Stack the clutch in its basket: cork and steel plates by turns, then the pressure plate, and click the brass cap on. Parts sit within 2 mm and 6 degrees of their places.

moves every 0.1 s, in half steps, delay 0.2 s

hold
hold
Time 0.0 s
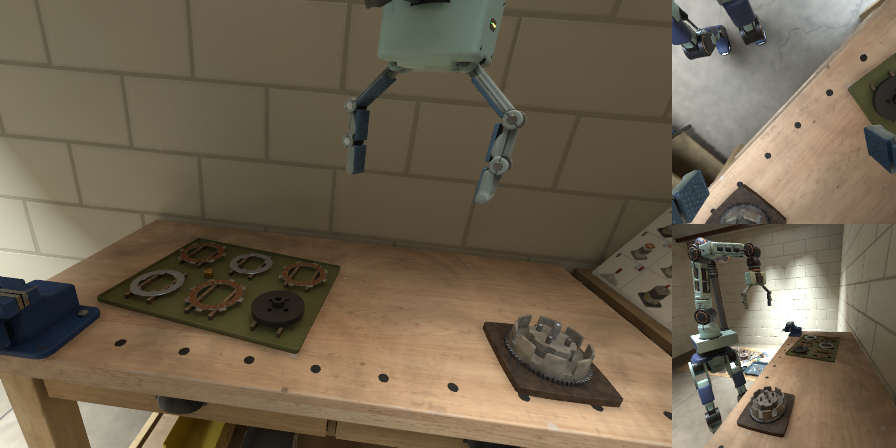C521 R524514333501600500419500559138e511437246

hold
hold
hold
Re510500498
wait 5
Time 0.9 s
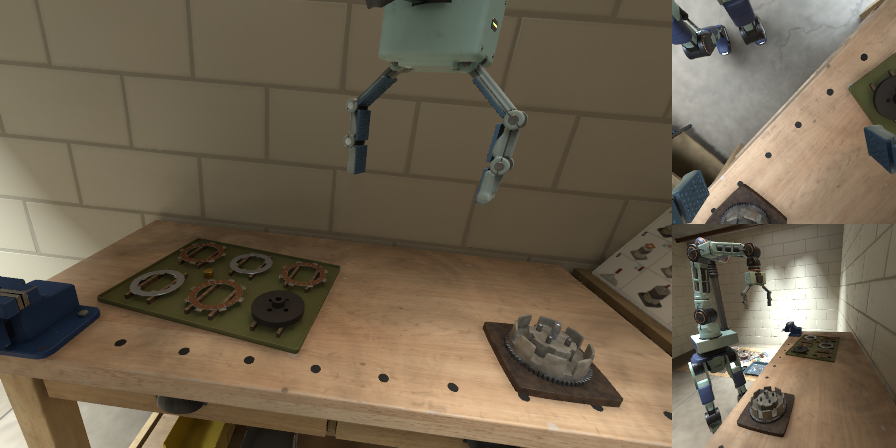C521 R524514333501600500420500559138e512437246

hold
B500501500
B501505500
B502510500
B503515500
B504519500
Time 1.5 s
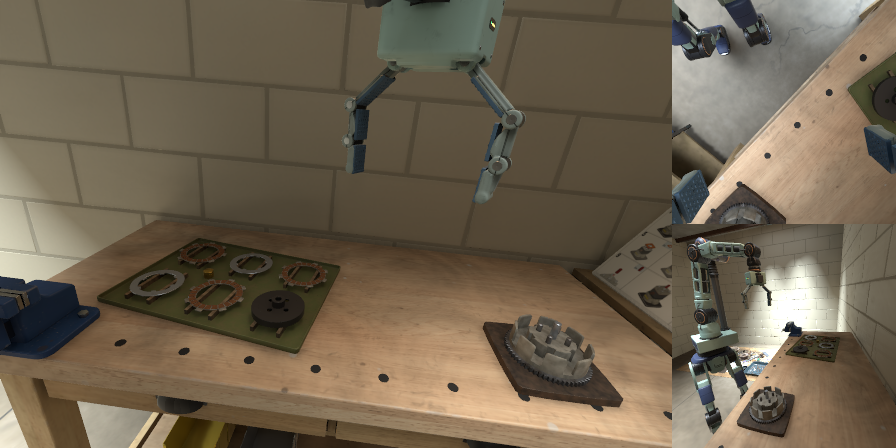C521 R523514333500600500420500559138e512437246

B506522500
B506526500
B507529500
B507532500
B508534500
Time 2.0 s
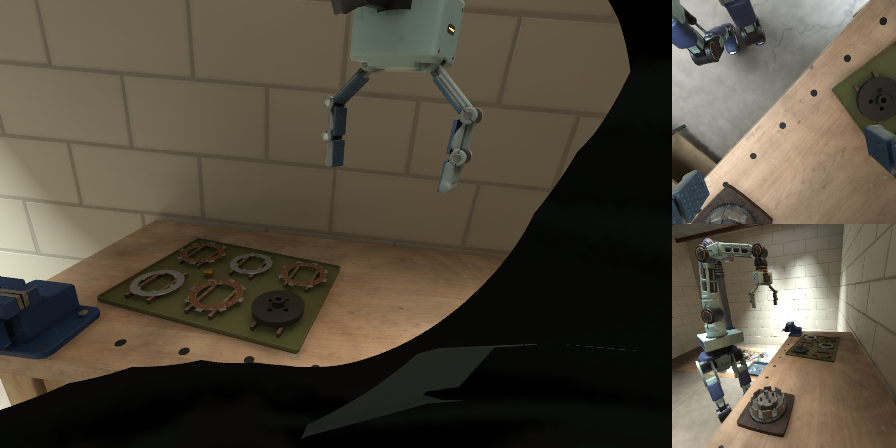C521 R516514342500600500420500559138e505437255

B508536499
B508536499
B508538500
B509537500
B509537500
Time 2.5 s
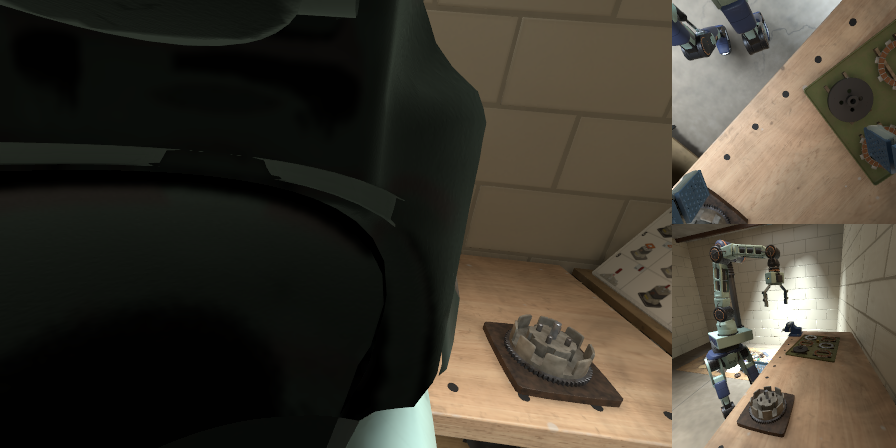C521 R504514356500600500420500559138e492437269

B508535500
B507535500
B507532500
B507530500
B506526500
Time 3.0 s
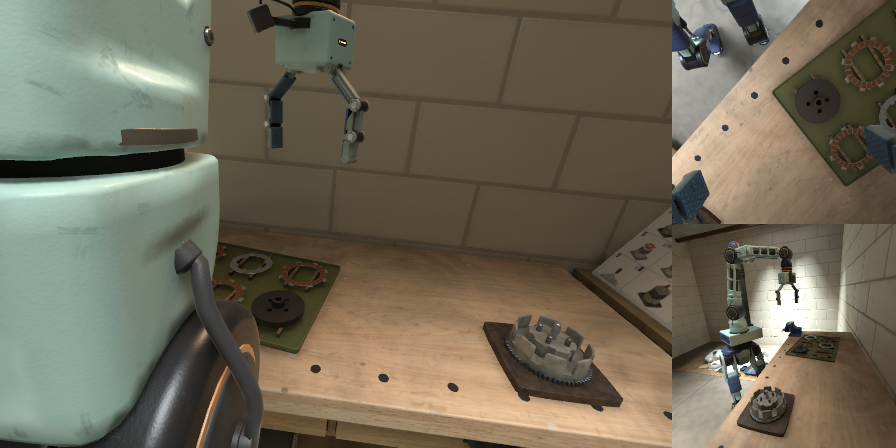C521 R491514372501600500420500559138e479437284

B505522500
B504518500
B503515500
B503511500
B502505500
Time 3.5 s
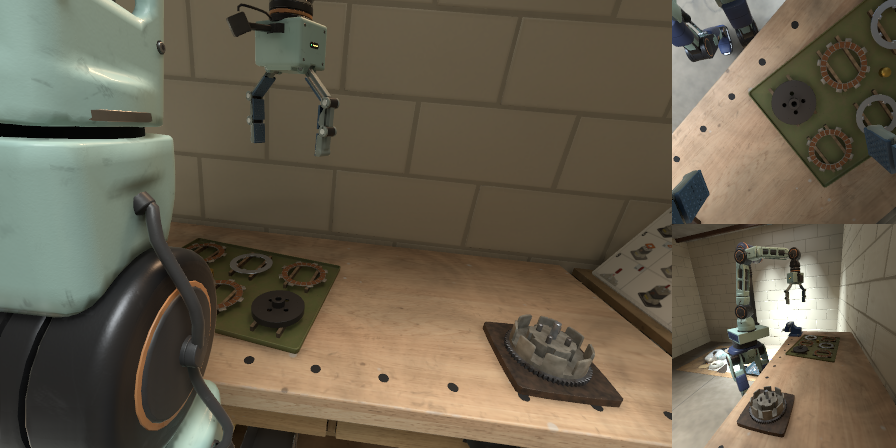C521 R481514382501600500420500559138e470437295

hold
hold
hold
hold
hold
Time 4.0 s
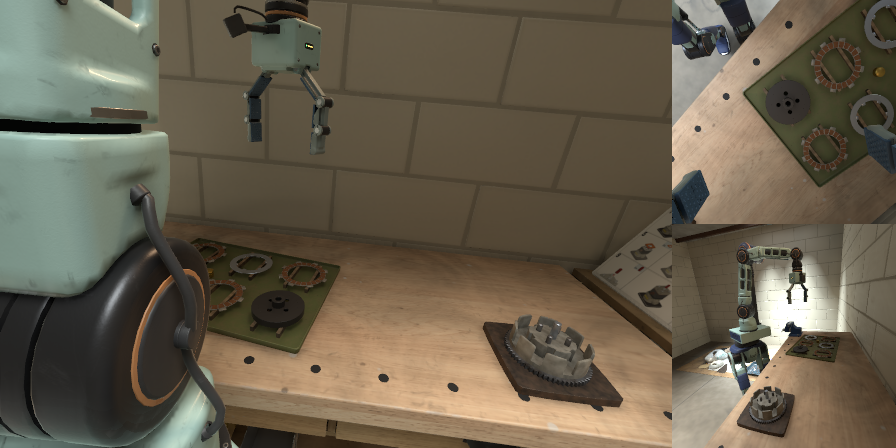C521 R480514384501600500420500559138e468437297

hold
R487518505500494500500
R473536508500490500500
R459556514500488500500
R451566517500486500500
R444578518500486500500
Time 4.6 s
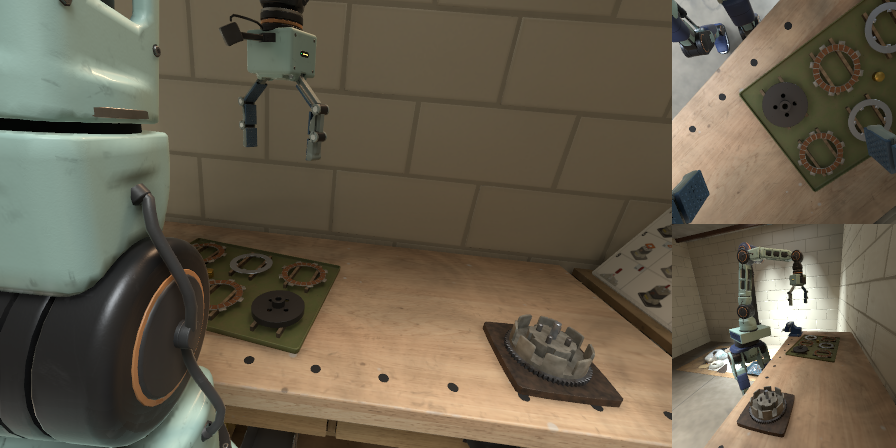C521 R477518385500600500417500556138e468437298

R441580518500488500500
R440580520501488501500
R441580521501488501500
R444582518501488501500
R445584517501486501500
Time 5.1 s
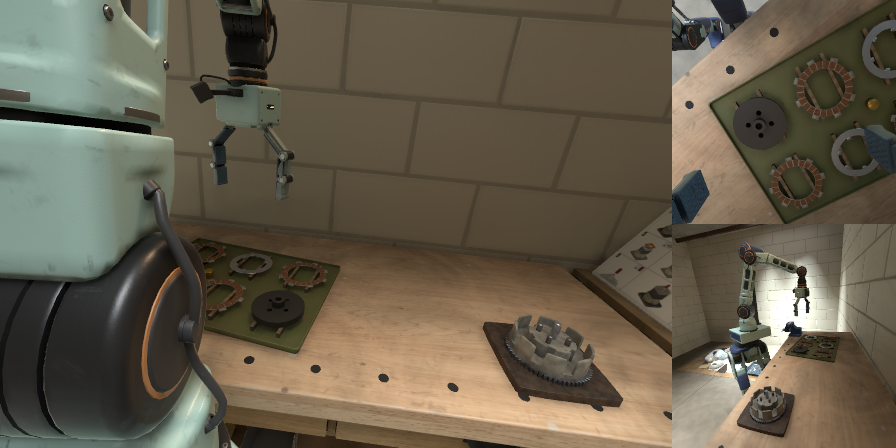C521 R462538391501600500411501546138e466439308

R449586515501486501500
R454588517501488501500
R459590514501488501500
R465592511501488501500
R476586508501488501500
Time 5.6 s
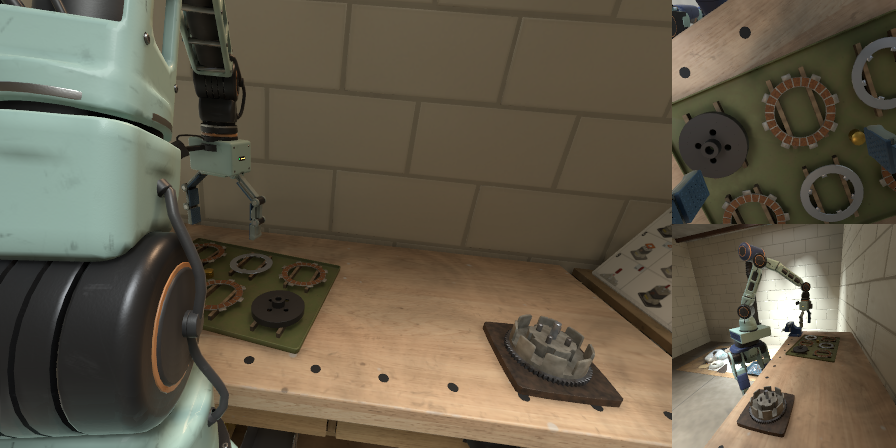C521 R448562396500600500406500534138e462445323

R486576506501488501500
R493556502
R497538500
R500518500501500499500
R500504500
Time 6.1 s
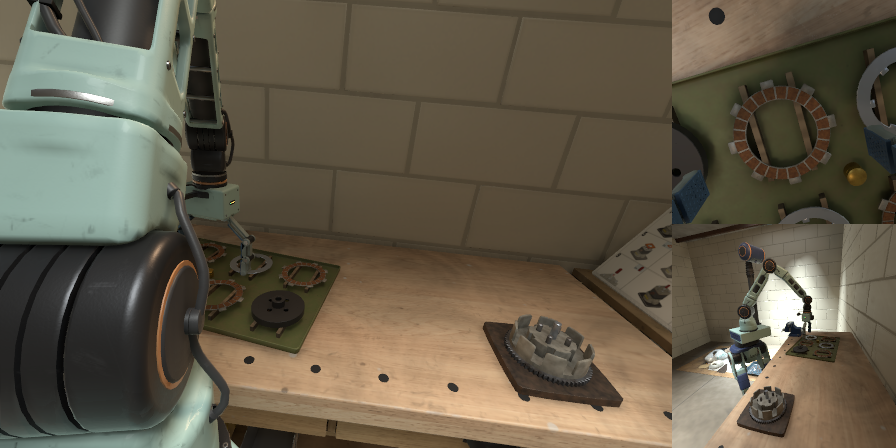C521 R442583398500600499403500525138e459453336

hold
hold
R501516499
R501534499
R501550499500498500500
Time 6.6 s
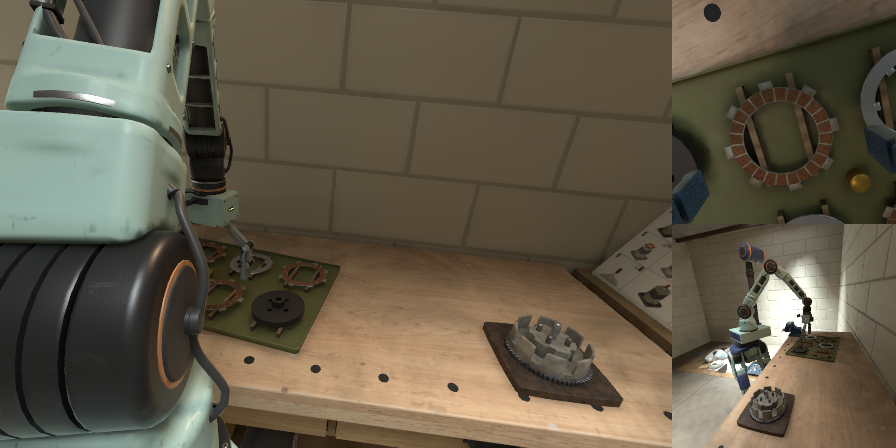C521 R441585398500600500403500525138e458454337

R501554499
R503548497
R501532499
R501514499
R500504500
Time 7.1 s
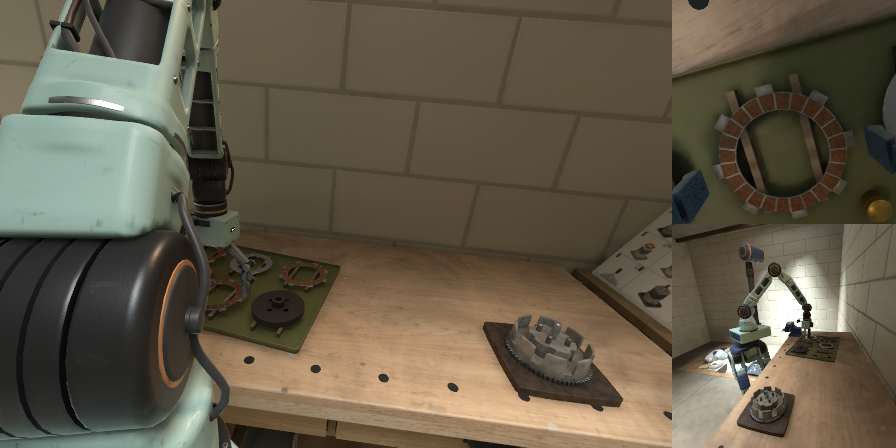C521 R442597397500600500403500524138e457459344

R500500500
R500500500500500500483
hold
hold
hold
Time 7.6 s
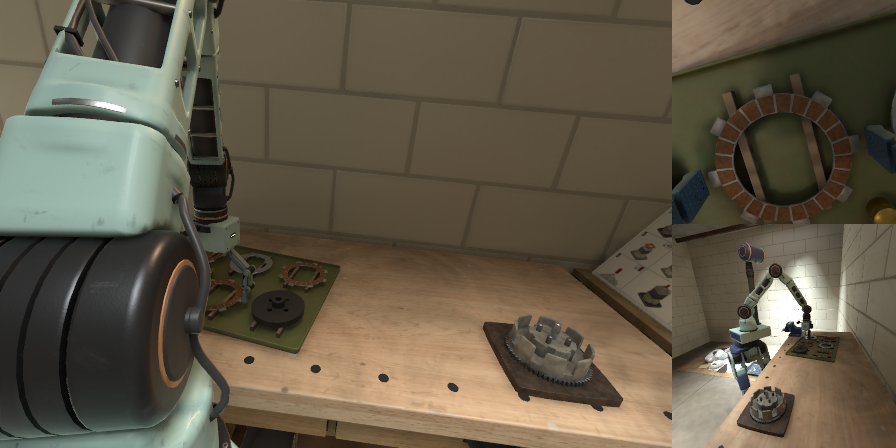C521 R442599397500600500403500524136e457460345

hold
hold
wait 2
R500480500
R506456500
R524436495500502500500
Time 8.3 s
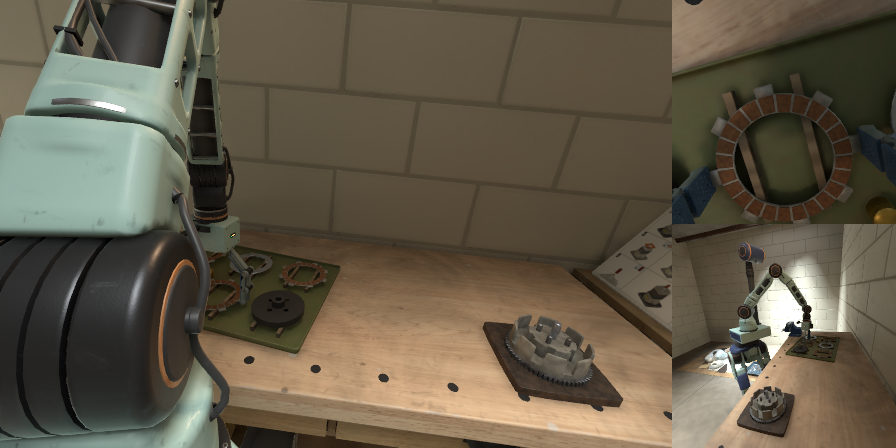C521 R442599397500600500403500524129e457460345

R547428492500506500500
R573442487499510501500
R596464484499512501500
R604482484499512499500
R607488484499510499500
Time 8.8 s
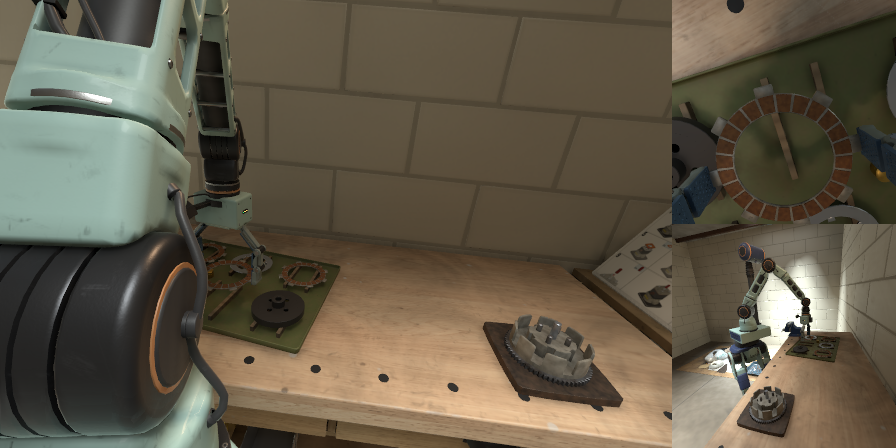C521 R451584395500600501404500528129e463451334

R607490484499510499500
R607492481500512500500
R607490481500512500500
R607490484499510499500
R606490485499512499500
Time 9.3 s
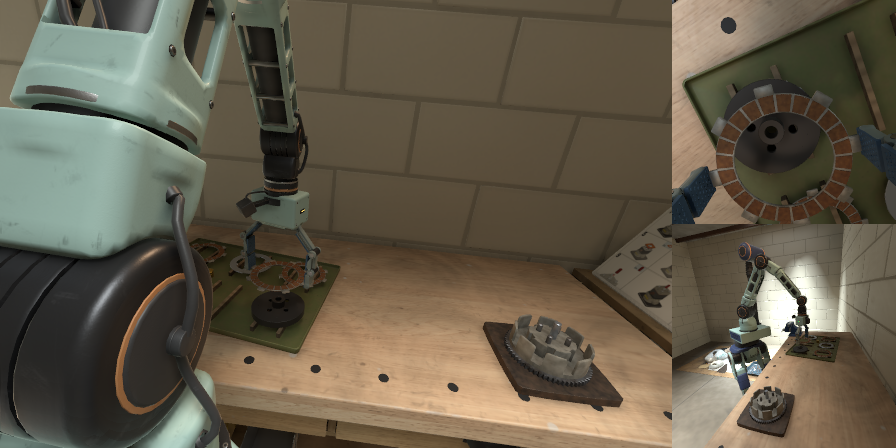C521 R481580390499600500408499538129e474448328

R604492484500512497500
R609490482501512499500
R609490482500512500500
R606492482499510499500
R607490484500510497500
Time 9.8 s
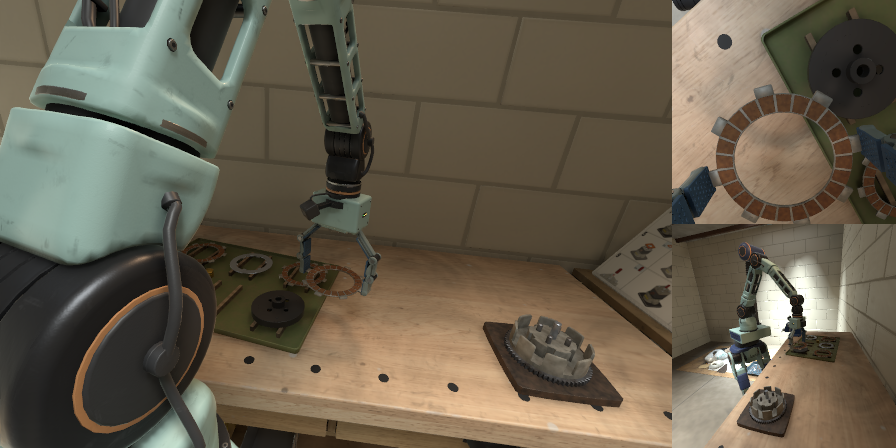C521 R510578385500600500412499548129e484448326

R609490482501512499500
R606490482500512500500
R609490485500512500500
R607492484501510499500
R606492482501510499500
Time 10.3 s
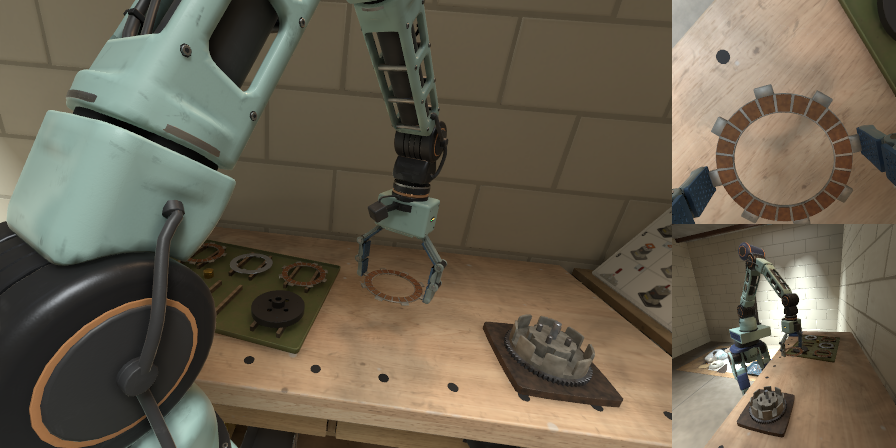C521 R539575380499600500418499557129e496452325

R607490481500512497500
R607492484500512497500
R606494485501512499500
R609496482500512500500
R610498481500510500500
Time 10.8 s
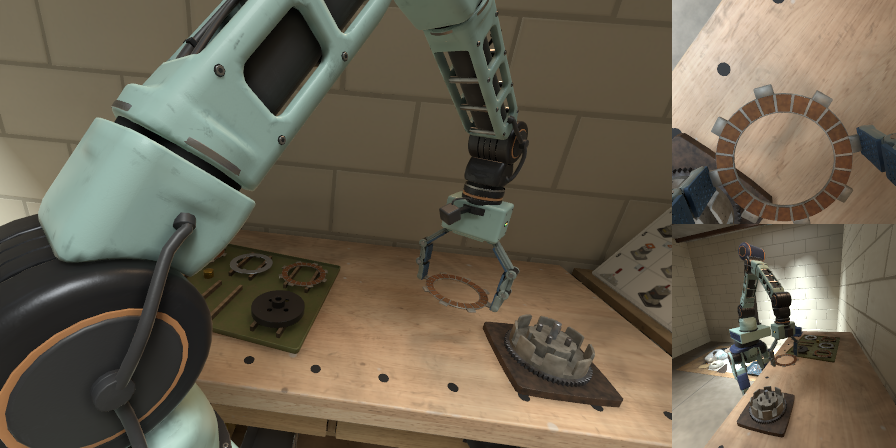C521 R568573375500600500424500565129e509459327

R609502482501510499500
R607504484500512497500
R603506485500512497500
R592508485501510499500
R569506489501508499500
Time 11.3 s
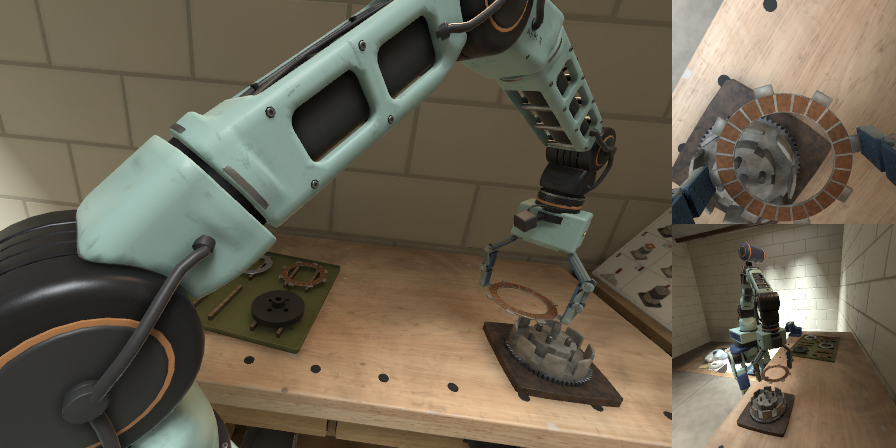C521 R597572370499600500431500573129e526474328

R545504493
R521500498500502497500
hold
hold
hold
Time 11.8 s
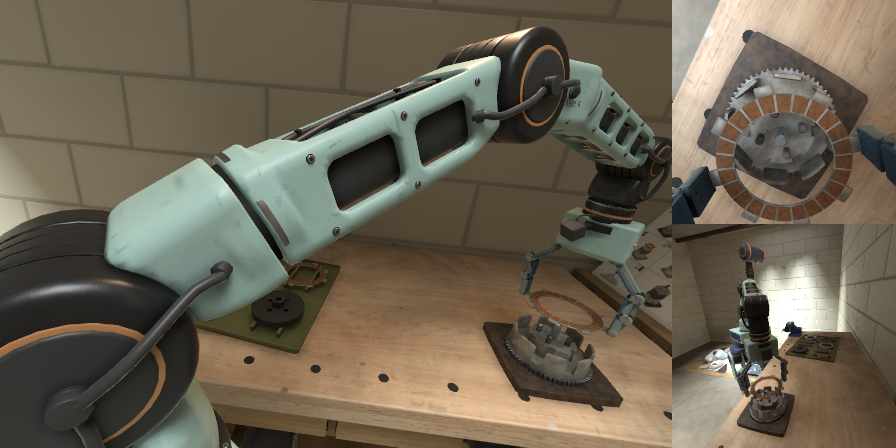C521 R614574367499600500436500577129e537489327

R494522494
R488544489500498500500
R490554490
R497548497
R500536500
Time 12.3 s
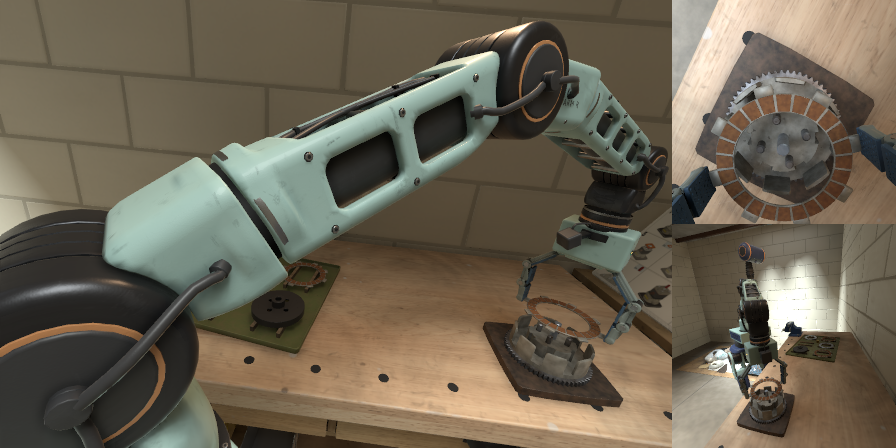C521 R612579366500600500436500577129e536488327

R500522500
R500516500
R500516500
R500520500
R500522497
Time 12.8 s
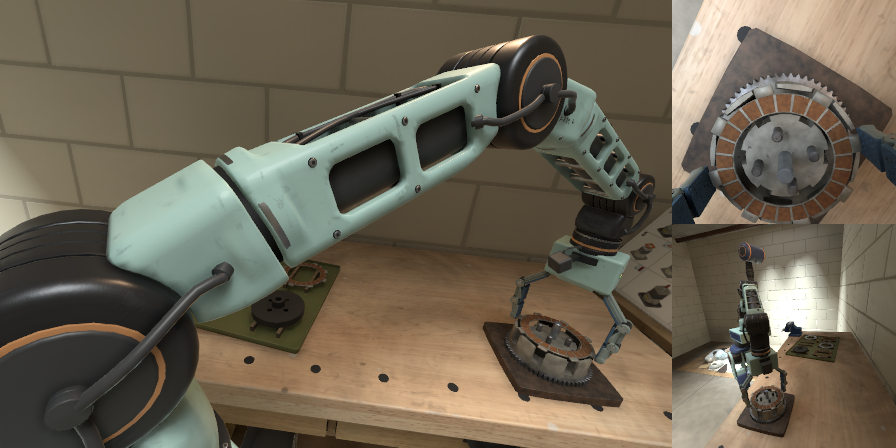C521 R612587365500600500435500576129e537491328

R501522499
R501522499
R501518499
R501510499
R501504499
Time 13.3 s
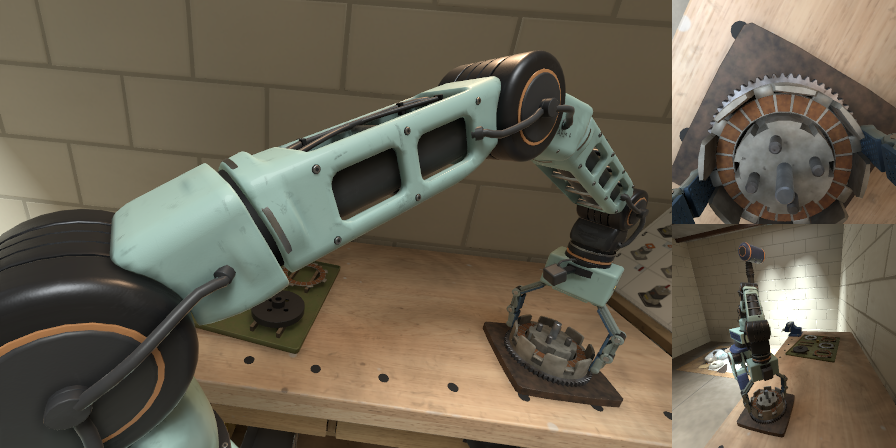C521 R612593365500600500435500576129e538493328

hold
hold
R501502499500500500510
hold
hold
hold
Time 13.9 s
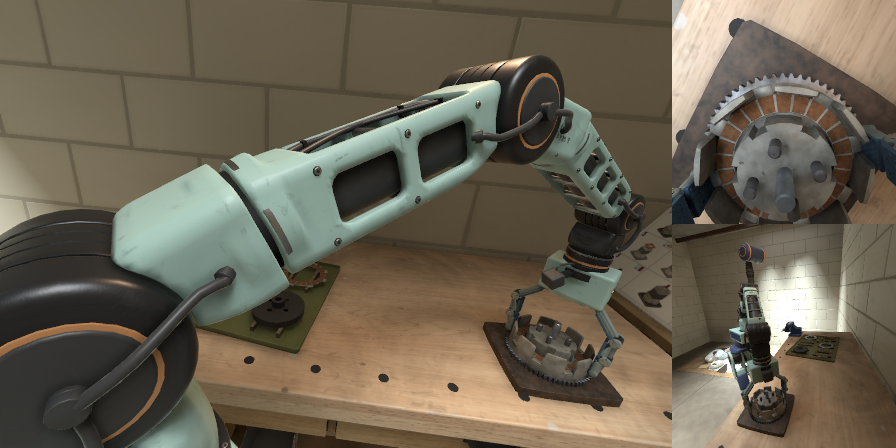C521 R612595365500600500435500576130e539494328

hold
hold
R499474501
R496446502
R486422506
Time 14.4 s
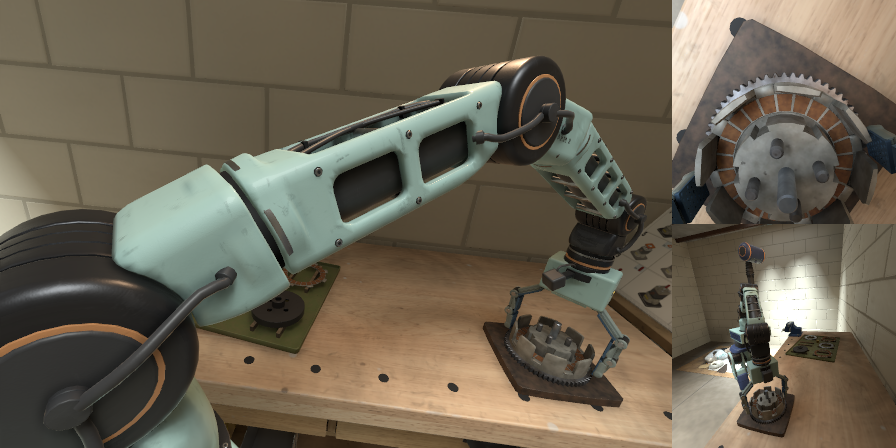C521 R612594365500600500435500576138e539494328

R469420512
R440438525
R415462537500500500488
R405486542499498501500e438444521
R403496543499496501500
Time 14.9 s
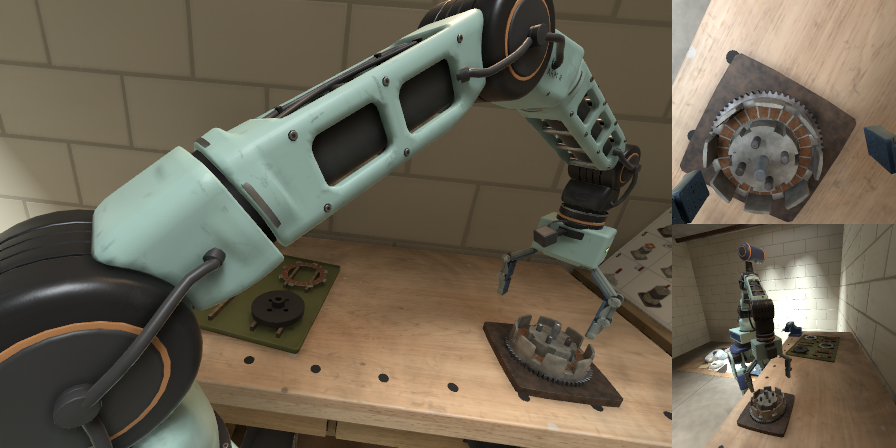C521 R602576369500600501435500576138e531480328

R400502543499492501500
R403502540500490500500
R402504542500490500500
R402506542499490501500
R402508542499488501500
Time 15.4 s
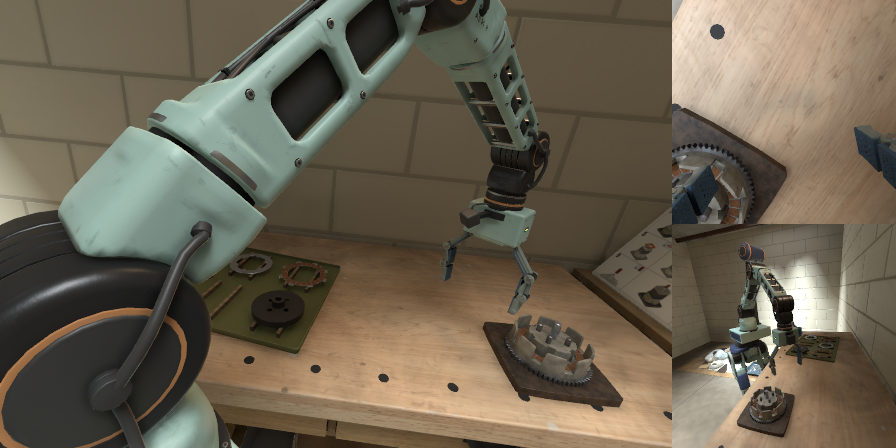C521 R576576381501600501431500572126e515467332

R402508542499488501500
R400506543500488500500
R402506542501490501500
R403508540500490503500
R402510542499488501500
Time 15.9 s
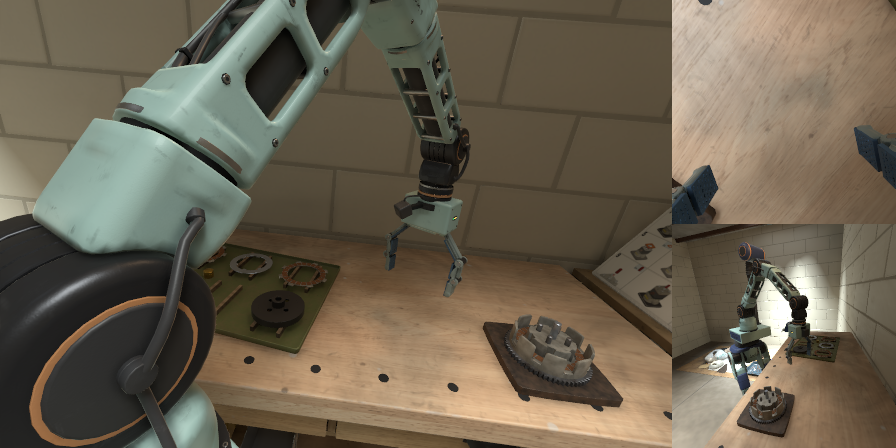C521 R549578393501600500424501565126e502461336

R402508545500488500500
R402508542500490500500
R399508542500490500500
R403508540500490500500
R402508542500488503500
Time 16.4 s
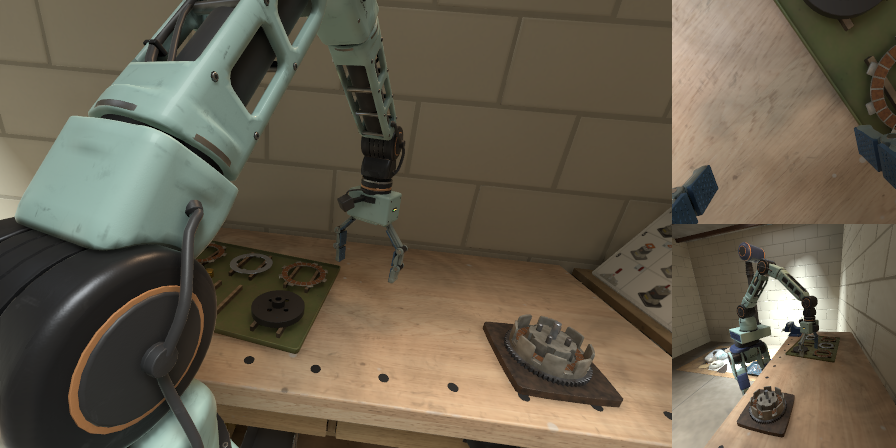C521 R522580405501600500418501557126e491460340

R403508543500488503500
R402508545501488501500
R400508543500490500500
R402508542500490500500
R399508542500488500500
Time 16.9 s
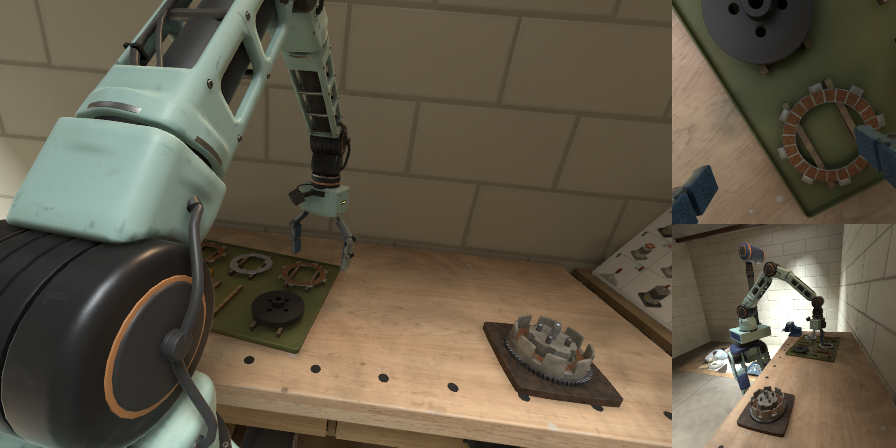C521 R496582417500600500412500548126e480462346

R400508543501488501500
R403508543501490501500
R402512542500490500500
R403518540500488500500
R419530536501490501500
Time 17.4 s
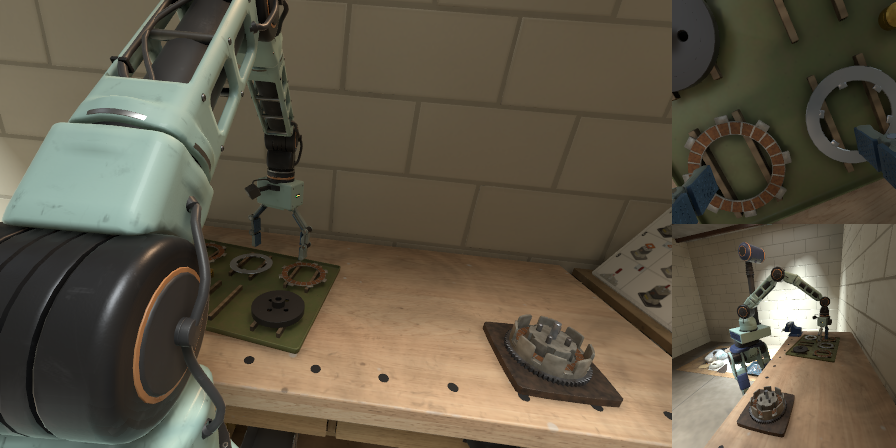C521 R469584429500600500408500539126e469468353

R437542528501492501500
R465542516501494501500
R486534506
R499518501
R500506500
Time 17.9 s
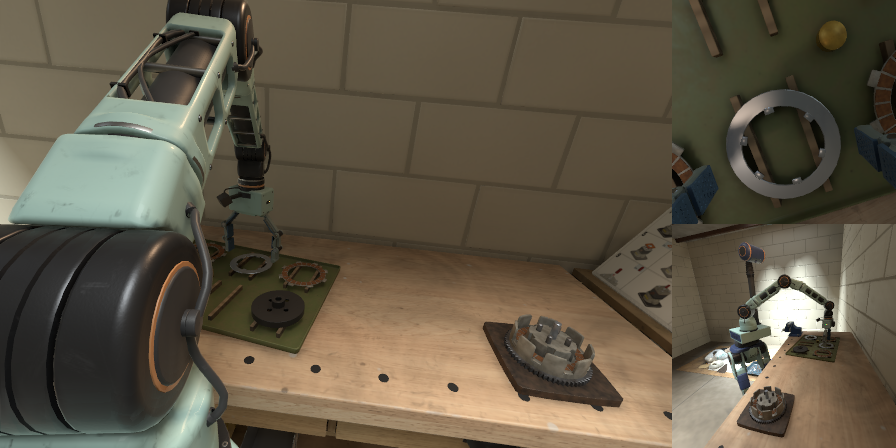C521 R452593436500600499405500531126e460479360

R500500500
hold
R500502500
R500510497
R500516494500500500476
R501512496
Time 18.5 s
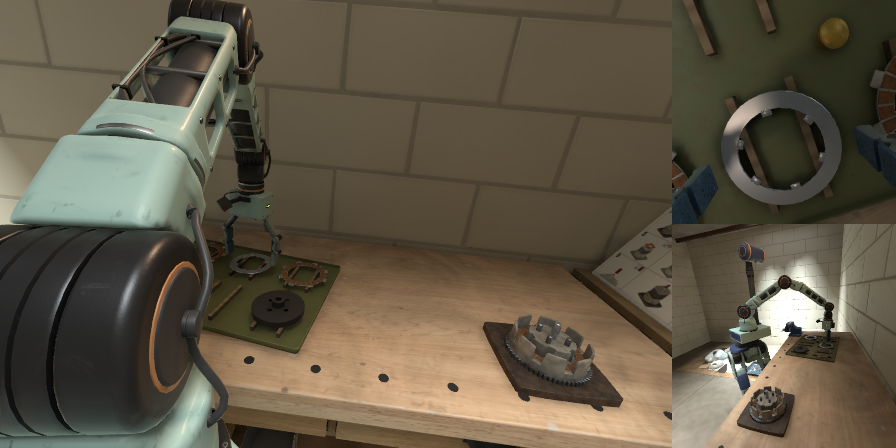C521 R452595436500600500405500531126e460480361

hold
hold
hold
hold
hold
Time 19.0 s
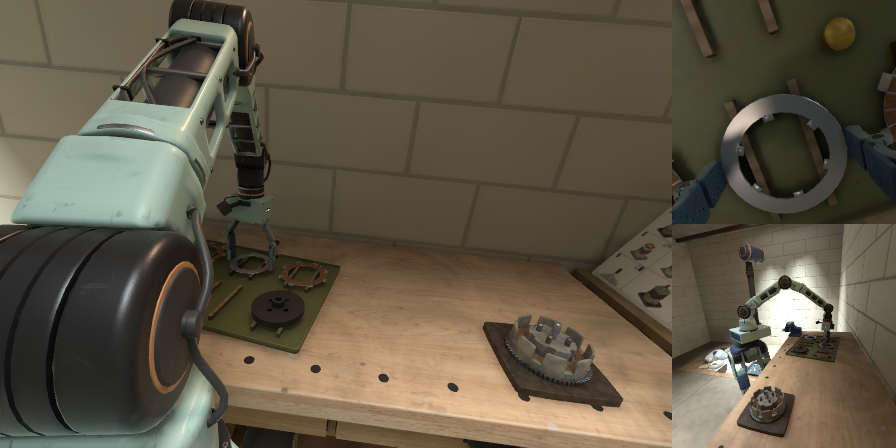C521 R452597435500600500405500531111e460480361

hold
R500478500
R506452497
R527430490500502500500
R552428478500504500500
R577444469500506500500
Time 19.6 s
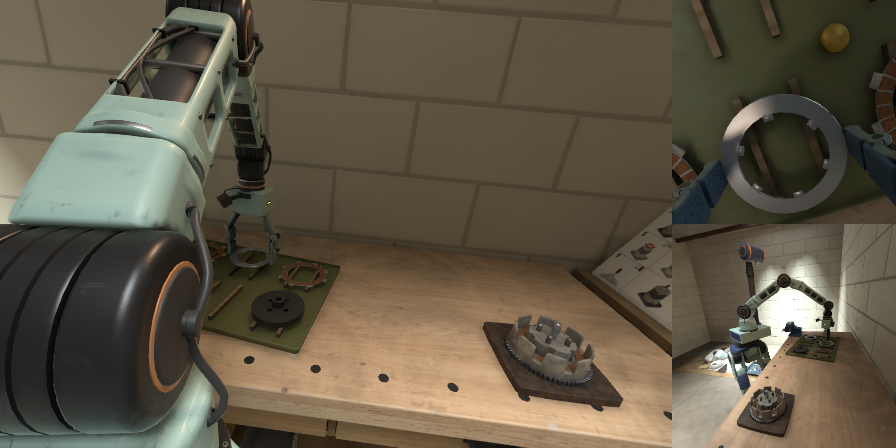C521 R453591435500600500405500532111e461477360

R594470460499508499500
R602486457499508499500
R605490457497508500500
R602492457499506501500
R602492457500506500500
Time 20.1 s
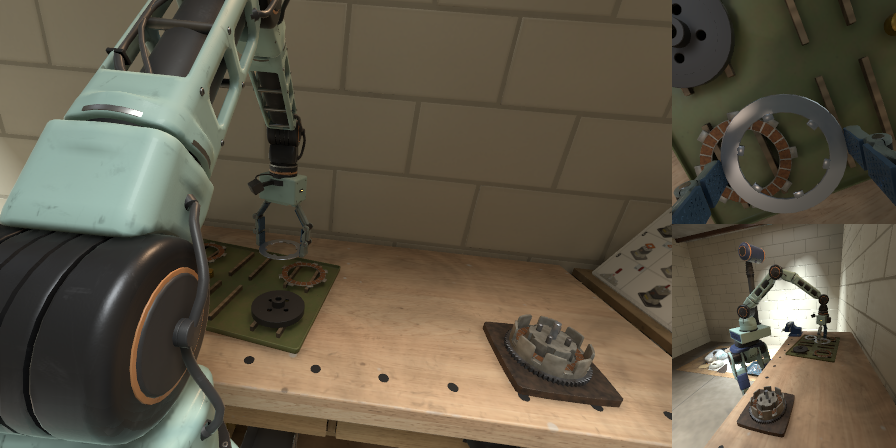C521 R477580425500600501407500537111e470465350

R601492455499508499500
R605492454499508499500
R607492455500508500500
R604492458500508500500
R602492457499506499500
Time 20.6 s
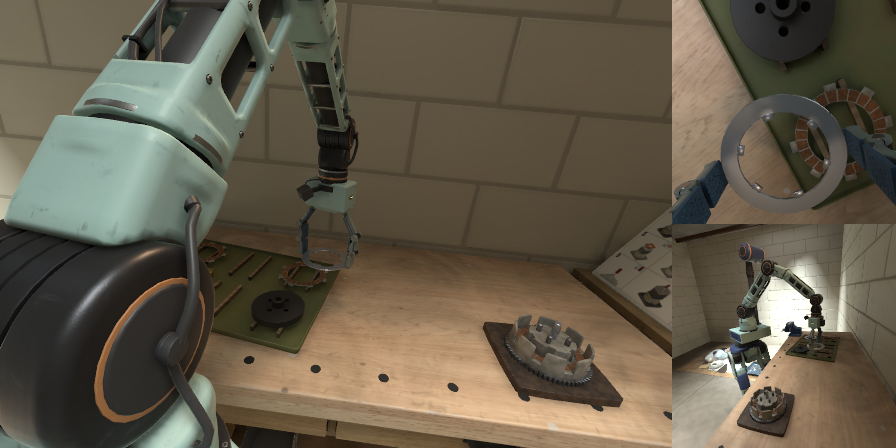C521 R505578412500600500410500544111e482460343

R602492457499506499500
R605492457500508497500
R607492455501508499500
R602492457500508500500
R605490454500508500500
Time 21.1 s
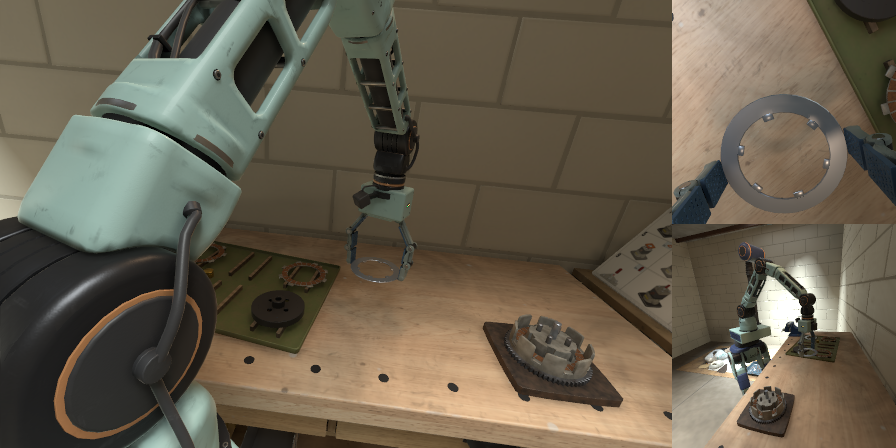C521 R533576400500600500413500550111e494458337

R602492457499506499500
R604492455499506499500
R604492458500508500500
R602494457501508499500
R607494455501508499500e544528492
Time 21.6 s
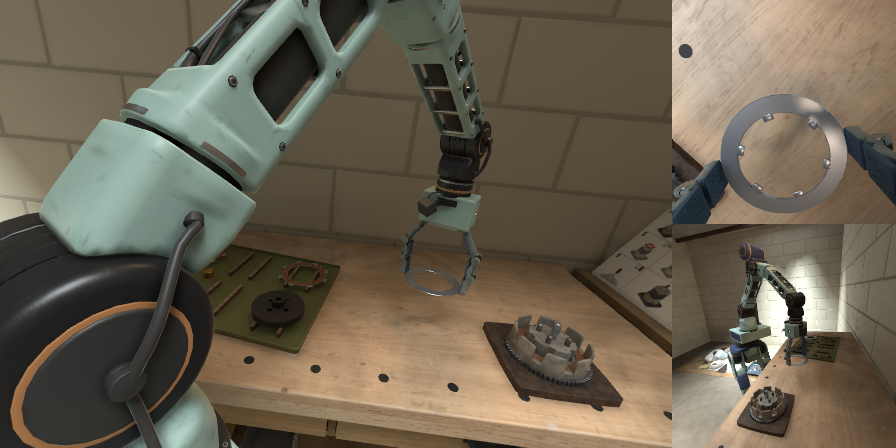C521 R561574388500600500417500555111e506461333

R605494454500506500500e548534493
R601496458499506499500
R602500457500508497500
R605504457501508499500
R602510457501506499500
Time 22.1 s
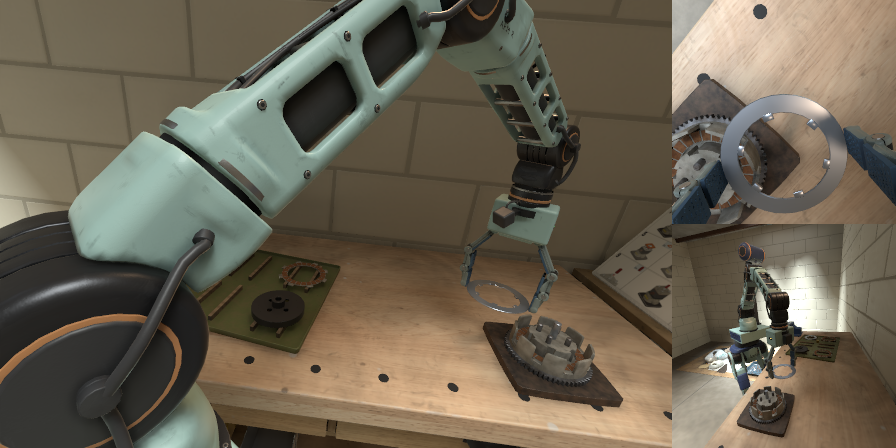C521 R589572375500600499421500561111e520470330

R584530464500504497500
R560548475
R534550488500502497500
R513540495
R501526499
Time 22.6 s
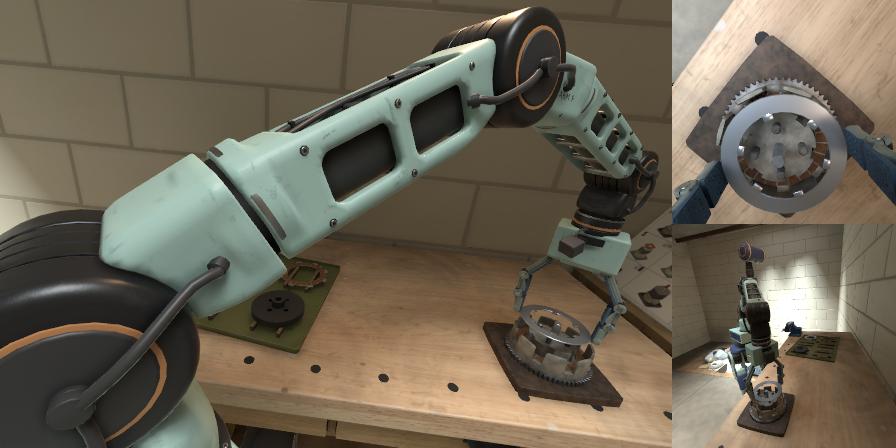C521 R611580365500600500423500564111e535486327

R500512500500500500500
hold
R499500501
hold
hold
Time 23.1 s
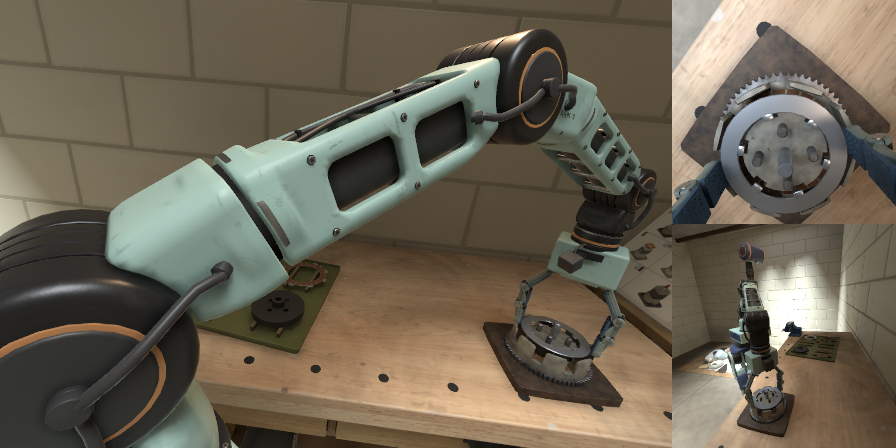C521 R612585365500600500423500564111e537489327

R500500500500500500511
hold
hold
hold
hold
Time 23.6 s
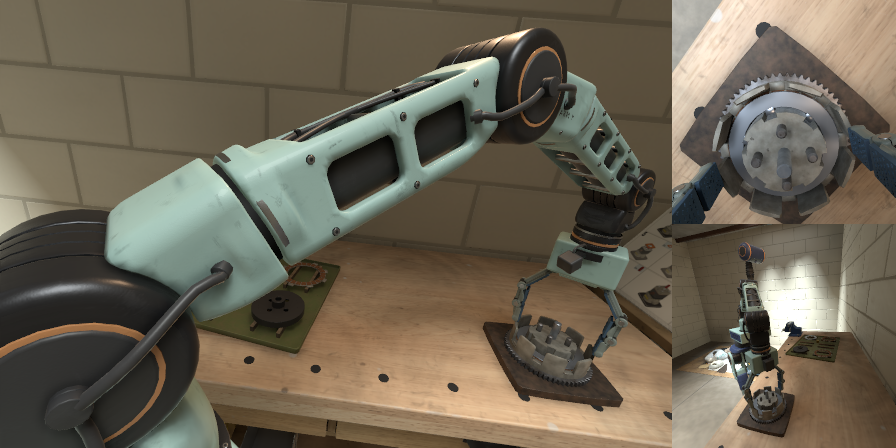C521 R612585365500600500423500564122e537489327

hold
R494476503
R485452507
R458442521
R429454534500500500516
R412474543499498501500
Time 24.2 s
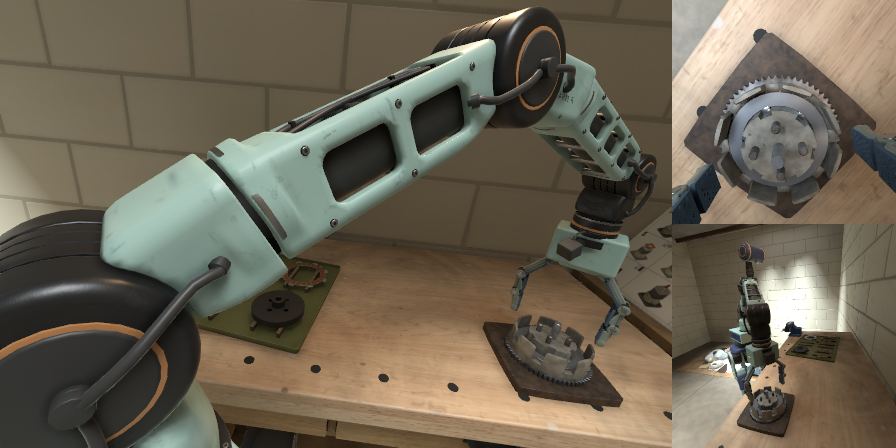C521 R609578367501600500424500564122e535486327

R403490546499496501500
R402502547499486501500
R402504547500476500500
R401506546501472501500
R402508545500472503500
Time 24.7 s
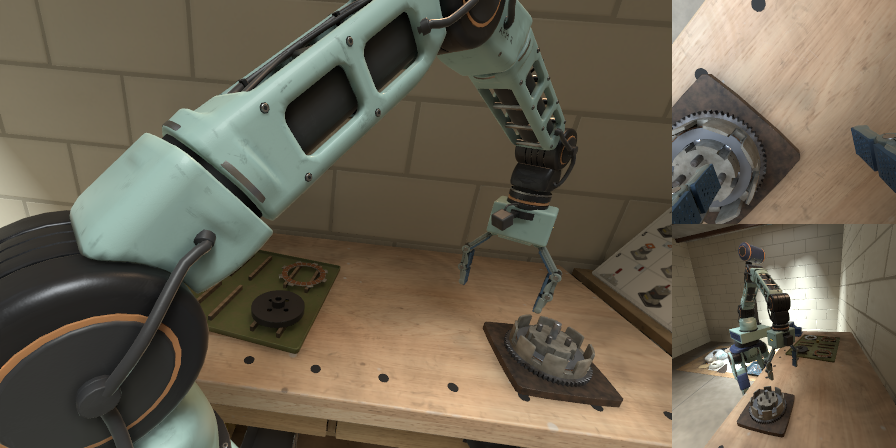C521 R585574379501600500419501559123e520471331

R402512547499472501500
R402514547499472501500
R402514547500472500500
R403514546501472501500
R402514547500472503500
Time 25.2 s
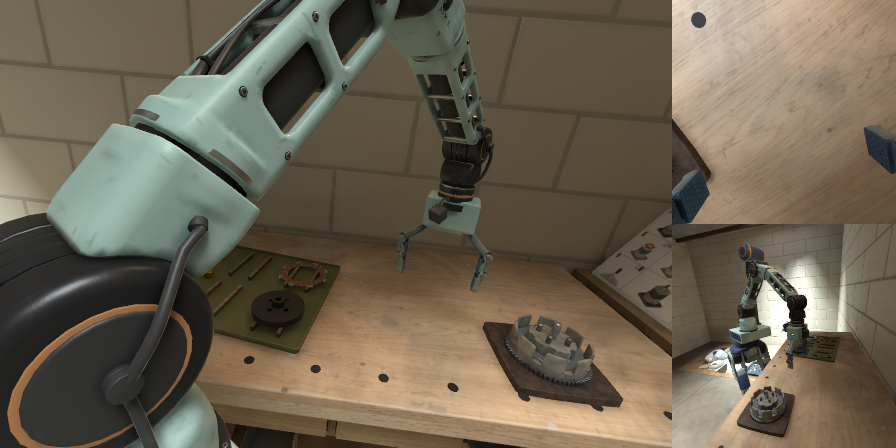C521 R558577392500600500406500535138e509464334

R403514546499472501500
R405514547500472500500
R403514546500472500500
R405514544500474500500
R402514547501472501500
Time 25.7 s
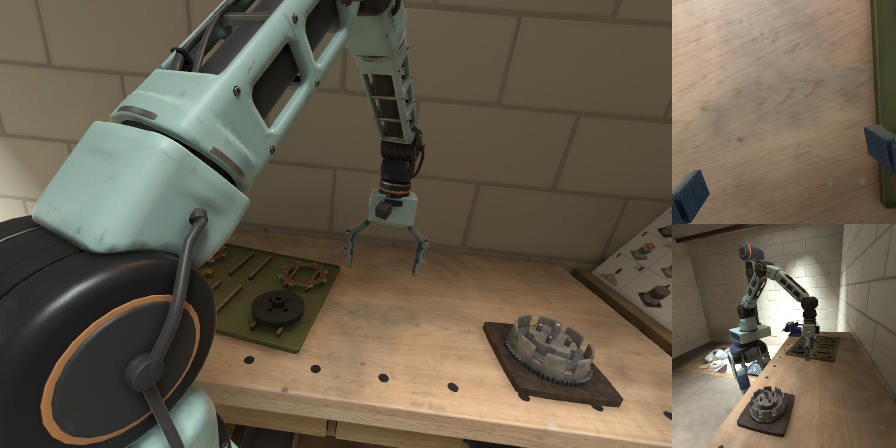C521 R532581405500600500400500509138e499463339

R405514547501472501500
R405516547500472500500
R406518546500472500500
R408522544501474501500
R419532539501474501500
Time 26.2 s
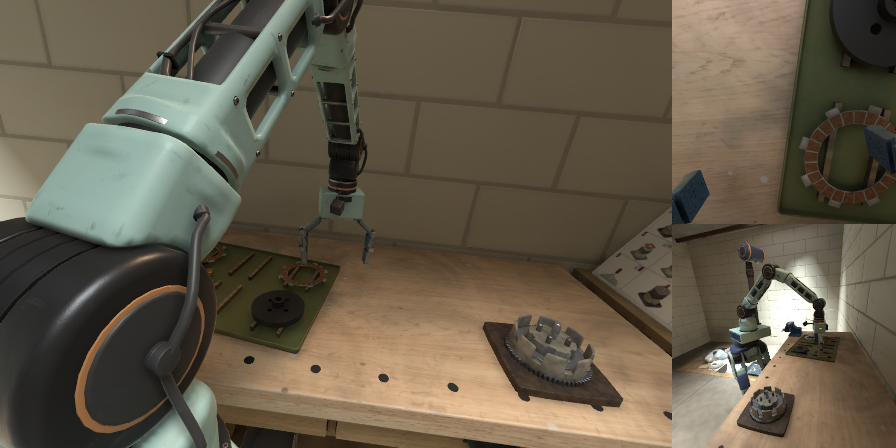C521 R506585418501600500402501482138e490465346

R437542531500478500500
R461544518500486500500
R485534507
R499518501
hold
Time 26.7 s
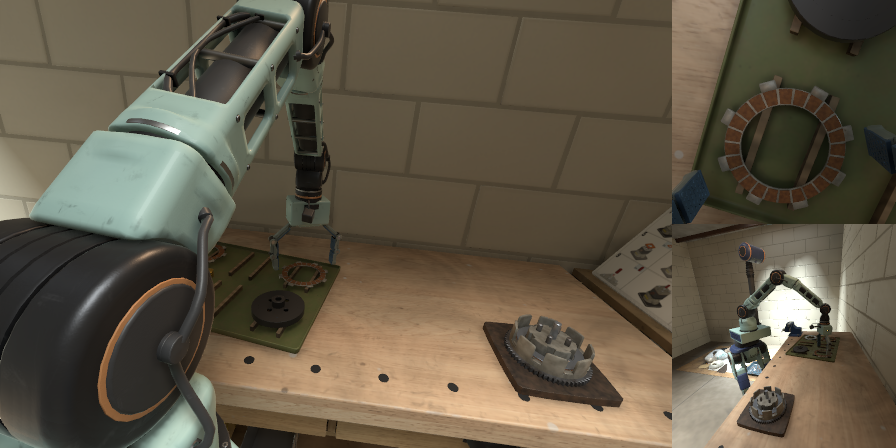C521 R489595426501600499407500464138e483473355

hold
hold
R500508497
R500516497500502500500
R500518497
R500514497
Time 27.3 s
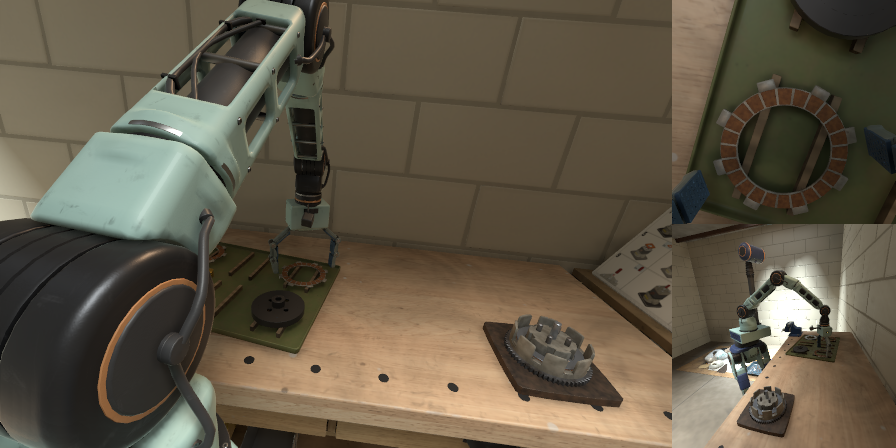C521 R489597426500600500407500464138e483475356

R500508497
hold
hold
R500500500501502501483
hold
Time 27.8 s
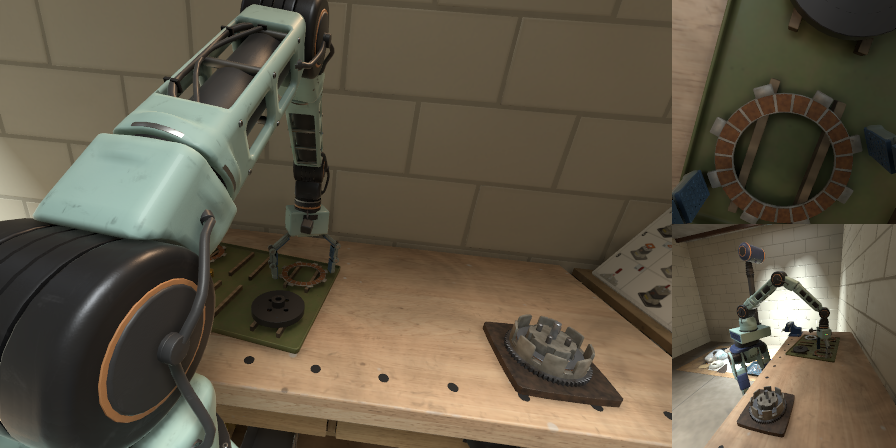C521 R489600426500600500406500465138e483476357

R500500500500500500500
hold
hold
hold
R500478500
